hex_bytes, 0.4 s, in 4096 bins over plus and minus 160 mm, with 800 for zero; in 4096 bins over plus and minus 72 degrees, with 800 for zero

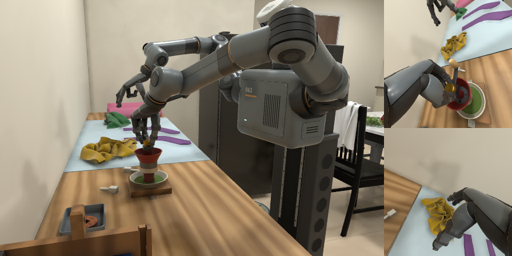R -244 164 1162, 1 100 0, -100 1 1, 96, tips 17 -13 122, 29 107 123, 6 107 125, -13 41 66. L -140 238 871, -1 100 -1, 73 0 -68, 20, tips 18 -27 123, 25 -64 125, 6 -63 124, -13 -42 57. Base. Camera 1204, 0 22 98, 100 -1 0

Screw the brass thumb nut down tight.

80080080080080080000C8008008008008008008008008008008008007FA80580F80C804C43F708017B57CE7F482E7EA8008117FF7FE7F37F9800800800
